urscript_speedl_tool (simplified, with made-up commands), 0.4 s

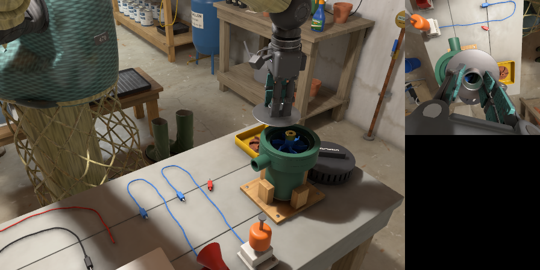R 176 410 710, 0 100 1, -10 -1 99, 40. Camera 688, -1 57 82, 100 3 0

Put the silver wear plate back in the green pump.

speedl(in_tool([-0.066, -0.078, 0.093, 0.01, 0.01, -0.36]), a=5)
rq_move(254)
